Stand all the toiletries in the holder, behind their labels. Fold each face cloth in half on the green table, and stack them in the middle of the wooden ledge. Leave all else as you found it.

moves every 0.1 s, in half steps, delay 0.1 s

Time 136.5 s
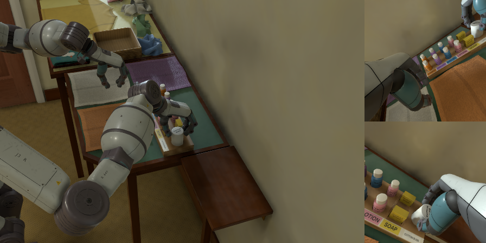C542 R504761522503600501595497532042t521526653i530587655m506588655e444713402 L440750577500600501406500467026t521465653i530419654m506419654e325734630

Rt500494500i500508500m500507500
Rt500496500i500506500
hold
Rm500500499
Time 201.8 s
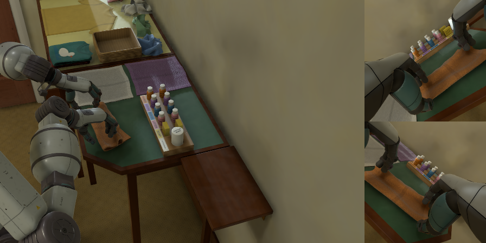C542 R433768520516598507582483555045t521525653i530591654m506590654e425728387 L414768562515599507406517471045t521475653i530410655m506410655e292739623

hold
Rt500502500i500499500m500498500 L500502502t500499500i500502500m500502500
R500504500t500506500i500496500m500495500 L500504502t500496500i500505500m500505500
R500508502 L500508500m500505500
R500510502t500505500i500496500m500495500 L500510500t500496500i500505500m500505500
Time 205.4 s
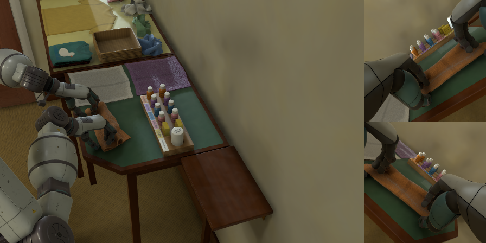C542 R433776520520597510581478554023t521535653i530579654m506578654e421731386 L413775562523597510408525471021t521464654i530422655m506422654e285739620

R511508506502500491500t501506500i500496500m500495500 L514512508505500493500i500505500m500505500
R513510506504500491500t501508499i500496500m500495500 L511510506505500493500i500505500m500505500
R511508504504500491500t501508499i500496500m500495500 L511510506t500495500i500505500m500505500
R509508502504500491500i500496500m500495500 L511508506503498493500t500495500i500505500m500505500
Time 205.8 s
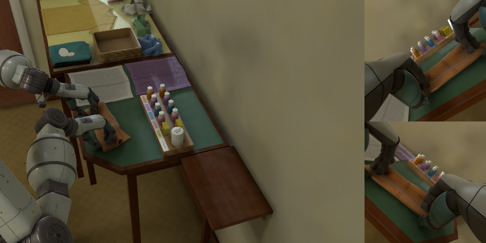C542 R434776521525596512580473553014t521539654i530574654m506572655e420731386 L415775562526596512408529472011t521459653i530428655m506428655e285740620

R509506504503500493500t500505500i500496500m500495500 L511508506503498493500t501495500i500506500m500505500
R507504505503500493500t500504500i500495500m500495500 L509508504503500495500t501494500i500506500m500505500
R507504503t500504500i500495500m500495500 L507506503t501494500i500506500m500505500
R504504501t500505500i500495500m500495500 L507506503502500498500t501493500i500506499m500506500
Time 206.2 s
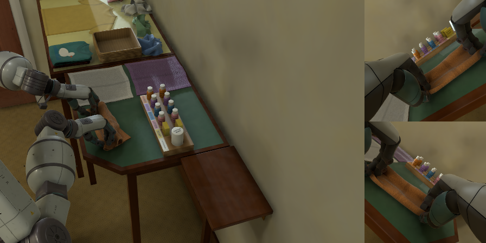C542 R435776522529595514579469553003t521545653i530570655m506567655e419732386 L416775563529595513409531472003t521456654i530433655m506433655e284740619

R506504501t500506500i500494500m500494500 Lt500492499
Rt500502499i500493499m500495499 Lt501492498i499505498m500502499
R504504501i500492499 L505508505t502484495i499510496m500505497
Rt501513496i499492497m501495497 Lt503478493i499514495m501507496
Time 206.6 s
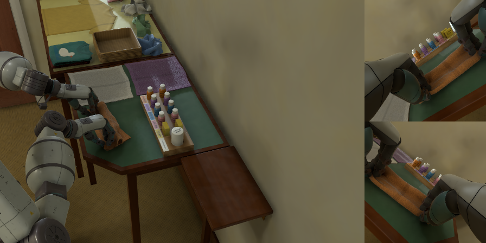C542 R436776522529595514579468553001t521544655i530567656m505563656e419732386 L417775563529595514410532472000t520456655i530436655m506437655e284741619

Rt501520495i499489496m501493497 Lt503476492i499515494m501508496
Rt502526492i499486494m501492496
hold
hold
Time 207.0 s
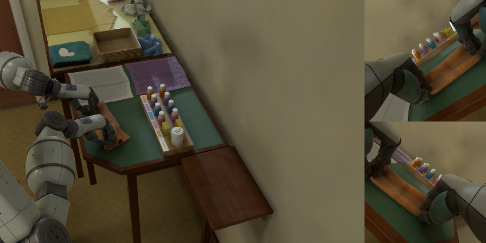C542 R436776522529595514579468553000t521545654i530566656m506563656e419732386 L417775563530595514410532472000t521454654i531438655m506438655e284741619

hold
R504502499t502520493i499488495m500494496 L503504504t502481493i498510496m500503497
R504498499t501505497i499503499m500507498 L503500504t501496497i499496500m499491500
R502496502t500486499i499515500m500518499 L503498504t501513499i499480500m500480501
R500494500t500481500i500519500m501523500 L500494502t501520500i500476500m500475501
R500494500t499480500i500521499m500519500 L500494500t501522500i500477499m500482500
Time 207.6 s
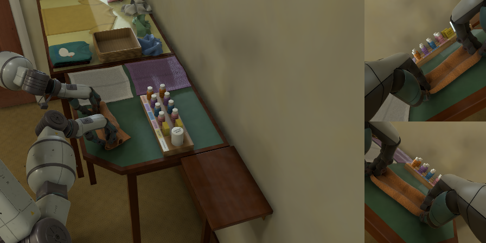C542 R436775522530595514579468553012t522542653i530574655m506574654e419732386 L417775563530594514410532472011t521458653i530428655m506425655e285741619

R500494500t500490500i500510499 Lt500511500i500488500
R500496500498500502500 L500498500500500502500t500505500i500496500
Rt501500500 L500498500498500502500t500502500
R500500500497500507500t500501500e511492504 L498498500497500505500t500501500
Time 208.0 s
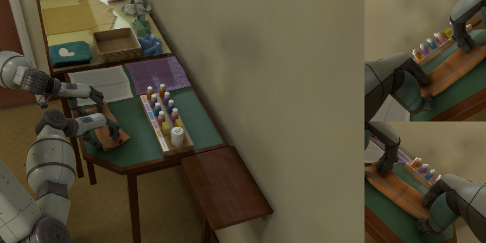C542 R436774522529595513579469553042t521527653i530589654m506589654e420732386 L417774563529595514409532472042t521474653i530411655m506412654e285741619

R498500500496500509500 L498500498496500509500t500499500
R500498498494500511500 L498498500496500511500t500498500
R500498498494500513500 L498498500494500513500
R502496498493500516500 L496498501493500516500
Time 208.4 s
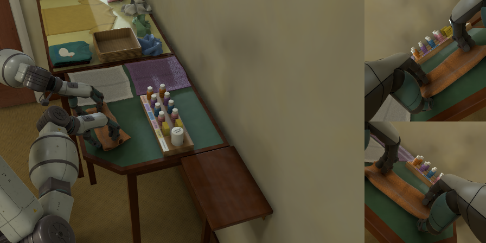C542 R436774522522597510581476554041t522528653i530589654m506589654e422730387 L417774563522597511408525471041t522473653i530411655m506412654e288740620

R500496498493500516500 L496498499493500516500
R500498500494500511500 L498498500494500513500
R498498500496500509500 L498498498496500511500
R500498500495500507500 L498498500498500509500
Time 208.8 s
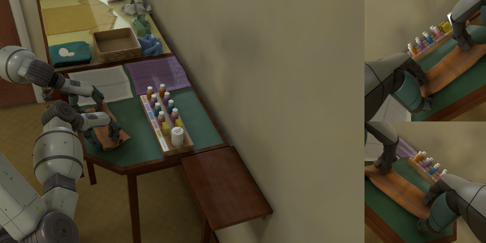C542 R435774521514599507582484555041t522528653i530589654m506589654e424729388 L416773563514599507406516470040t522473653i530411655m506412654e291740621

R500498500497500507500 L498498500497500505500e512496508
Le505494507
hold
hold
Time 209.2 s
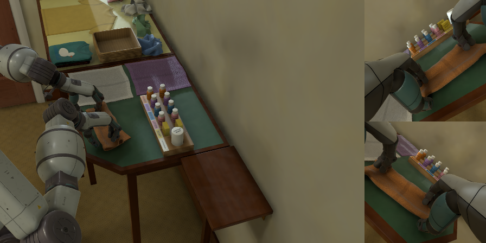C542 R435773521511599505583488555041t522528653i530589654m506589654e425729389 L415773563511599506405512470040t522473653i530411655m506412654e293740622

hold
R500502500 L500502500
L502502500
R500506500 L502506500
R500506500 L502506502
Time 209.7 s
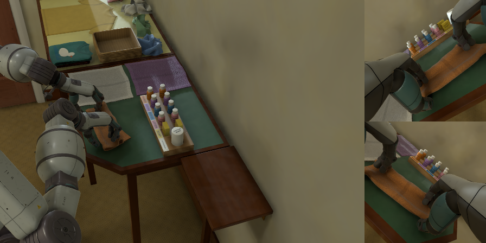C542 R435774521511599505583488555041t522528653i530589654m506589654e425729389 L415773563511599506405512470040t522473653i530411655m506412654e293740622

R500508500 L502508502
R500508500 L502508502
R500510500 L502510500
R502508500 L502508500
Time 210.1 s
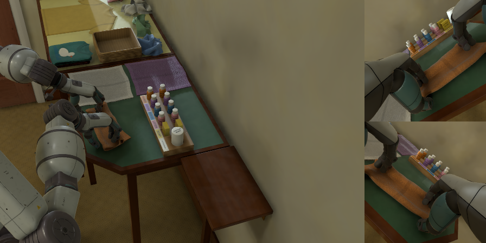C542 R435775521511599505583488555041t522528653i530589654m506589654e425729389 L416775563511599506405512470040t522473653i530411655m506412654e293740622

Re504496501
R500504500 L500504500
hold
hold
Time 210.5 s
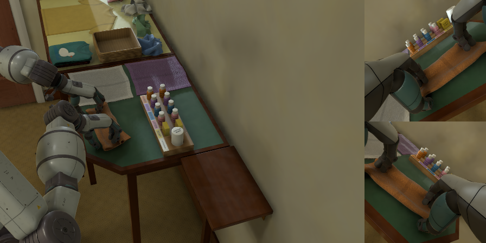C542 R435776521511599505583488555041t522528653i530589654m506589654e425729389 L416776563511599506405512470040t521472653i530411655m506412654e293740622

hold
R502500502t500501500i500499500m500499500 L502504502t500499500i500502500m500502500
R505500503500500498500t500505500i500496500m500495500 L505504503t500496500i500505500m500505500
R507500505502500498500 L507504503502500498500i500505500
R507502505502500498500t500505500i500496500m500495500 L509504504t500495500i500505500m500505500
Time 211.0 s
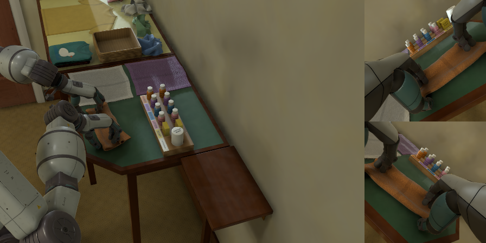C542 R436776522511599505583488555036t522530653i530586654m506586654e425729389 L416776563511599505405512470038t521473653i530414655m506415655e293740622

R507500503502500498500t500504500i500496500m500495500 L509504504501500496500t500495500i500505500m500505500
R505500505501500496500t500504500i500496500m500495500 L509504504503500495500t500494500i500505500m500505500
R507500505t500504500i500496500m500495500 L507504503t500494500i500505500m500505500
R505502505502500498500t500504500i500496500m500495500 L507504503503500495500t500494500i500506500m500505500
